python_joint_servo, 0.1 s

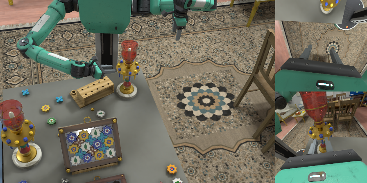R joints 75 29 -76 91 -40 62 -72, 533 60 1048, -44 83 -34, 88 47 2, 26. L joints 138 66 -102 104 -63 115 -40, 457 402 1260, 1 0 -100, -99 -14 -1, 65. Torso joints 607. Base. Camera 1793 104 2298, -66 6 -75, 1 100 7
right.servo_j([1.311, 0.498, -1.331, 1.587, -0.694, 1.090, -1.260])
right.gripper.move(0.026)
left.servo_j([2.400, 1.154, -1.780, 1.815, -1.101, 2.010, -0.699])
left.gripper.move(0.065)
torso.move(0.607)
base.move(0.000, 0.000, 0.000)

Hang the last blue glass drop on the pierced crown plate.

right.servo_j([1.313, 0.511, -1.323, 1.581, -0.686, 1.110, -1.264])
right.gripper.move(0.066)
left.servo_j([2.400, 1.154, -1.779, 1.816, -1.101, 2.009, -0.698])
